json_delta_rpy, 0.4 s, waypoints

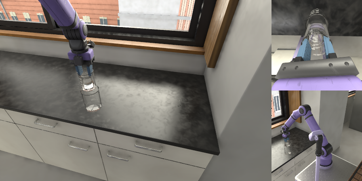R 826 -36 226, 1 0 -100, 20 -98 0, 36. Camera 298 -413 578, 77 20 -61, 25 -97 0

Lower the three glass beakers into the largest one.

{"arm": {"position": {"x": 0.0, "y": -0.5, "z": -40.0}, "rotation": {"roll": -0.3, "pitch": 0.4, "yaw": 0.0}, "grip": 0.47}}
